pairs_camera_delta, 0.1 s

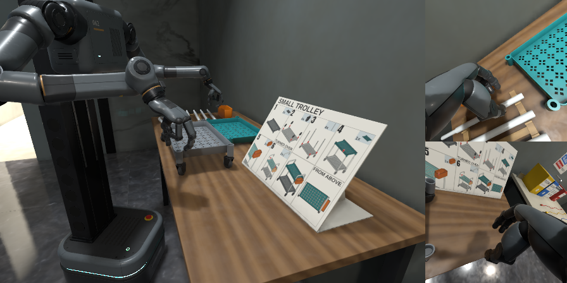R -101 5 679, -1 94 35, 90 16 -40, 50, tips 16 13 123, 27 80 125, 6 80 125, -13 40 66. L 11 -244 1527, -16 97 16, -96 -11 -26, 36, tips 17 -21 123, 26 -73 125, 6 -73 124, -13 -40 67. Base. Camera 413, 0 -94 -35

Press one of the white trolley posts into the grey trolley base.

R: position x=+0 y=+0 z=+0 grip=-1 thumb thumb_x=+0 thumb_y=+0 thumb_z=+0 index index_x=+0 index_y=+0 index_z=+0 middle middle_x=+0 middle_y=+0 middle_z=+0 ring ring_x=+0 ring_y=+1 ring_z=-1 | L: position x=-4 y=-9 z=+52 rotation rx=-1.0 ry=-0.5 rz=+1.4 grip=+1 thumb thumb_x=+0 thumb_y=+0 thumb_z=+0 index index_x=+0 index_y=+1 index_z=+0 middle middle_x=+0 middle_y=+0 middle_z=+0 ring ring_x=+0 ring_y=+0 ring_z=-1 | base forward=+0 left=+0 turn_left=+0.0
